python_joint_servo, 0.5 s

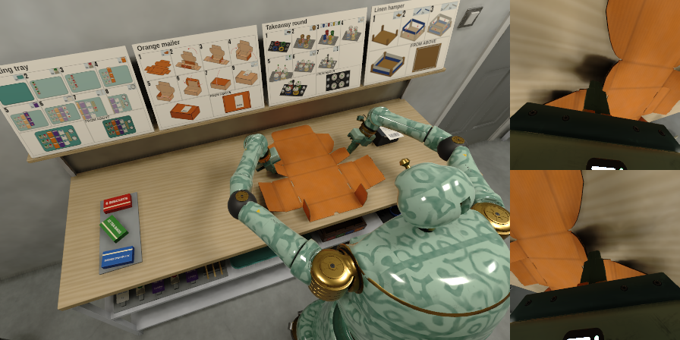R joints 100 32 -93 63 134 -86 52, 652 -175 44, 0 39 -92, 1 -92 -39, 0. L joints 100 35 -93 65 134 -86 51, 648 195 44, 0 -39 -92, 0 -92 39, 0. Torso joints 197. Base. Camera -43 478 1007, 59 -17 -79, -28 -96 -1
right.servo_j([1.751, 0.555, -1.617, 1.106, 2.335, -1.495, 0.902])
right.gripper.move(0.000)
left.servo_j([1.750, 0.605, -1.616, 1.132, 2.343, -1.501, 0.892])
left.gripper.move(0.000)
torso.move(0.197)
base.move(0.000, 0.000, 0.000)

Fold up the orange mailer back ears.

right.servo_j([1.690, 0.547, -1.514, 1.101, 2.423, -1.429, 0.833])
left.servo_j([1.689, 0.597, -1.516, 1.126, 2.435, -1.438, 0.822])
